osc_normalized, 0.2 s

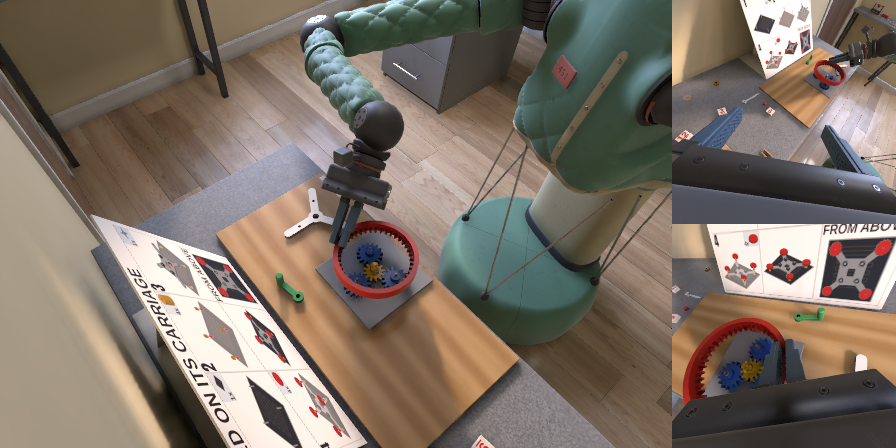R 744 140 86, 57 55 -60, 69 -72 0, 7. L 523 605 251, 62 -53 -57, -65 -76 0, 110. Camera 913 569 757, -21 -55 -81, -93 36 -1

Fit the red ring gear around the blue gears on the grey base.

[-0.007, 0.000, -0.092, -0.004, 0.000, -0.015, 0.99, 0.000, 0.000, 0.000, 0.000, 0.000, 0.000, -1.00]
